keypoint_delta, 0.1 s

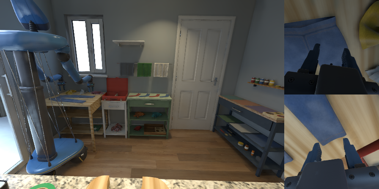R -800 455 1813, 0 100 0, 45 0 90, 52. L -1277 449 1844, 1 100 0, 45 0 89, 52. Base. Camera 1319, 1 26 96, 100 -2 0

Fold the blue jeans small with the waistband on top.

R502505510511500502488500500 L493508505486500500509499501 B500500500
